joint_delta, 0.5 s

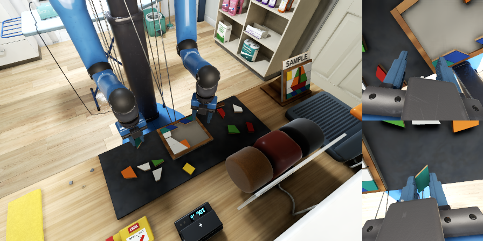R joints -4 2 111 0 -113 2, 438 -189 848, 0 0 -100, 5 -100 0, 25. L joints -17 10 101 0 -111 -24, 468 93 847, 0 0 -100, -67 -75 1, 53. Torso joints 678. Base. Camera 836 -210 1449, -53 29 -80, 48 88 0

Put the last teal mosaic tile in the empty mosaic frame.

R325528464501509153495 L603557420498526990500 B500500500
